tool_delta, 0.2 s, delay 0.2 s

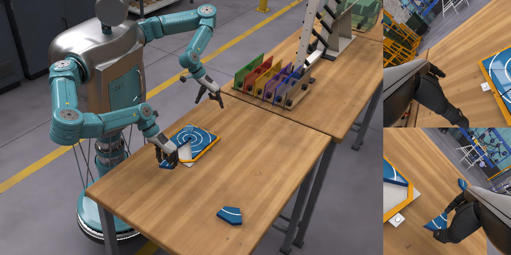R -65 966 1025, -1 100 0, 84 1 -54, 29, tips 15 15 124, 15 75 125, 6 44 63. L 107 925 1371, 0 100 0, -96 0 29, 72, tips 15 12 123, 15 -105 124, 6 -44 74. Base. Camera 1028, 2 61 79, 100 -3 0

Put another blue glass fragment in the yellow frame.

R575490499500500413485t501514498i502486497m500500500 L500500500500500500501t500500500i500500500m500500500 B500500500
